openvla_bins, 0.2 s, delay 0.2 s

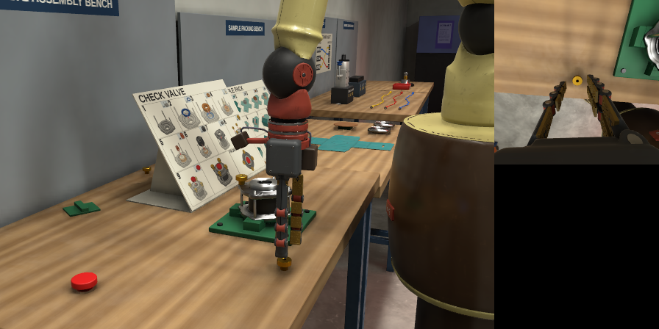R 65 126 808, 0 96 26, 27 -25 93, 46. Base. Camera 390, 0 -97 -26

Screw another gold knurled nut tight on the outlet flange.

128 131 129 128 128 128 89 128 128 128
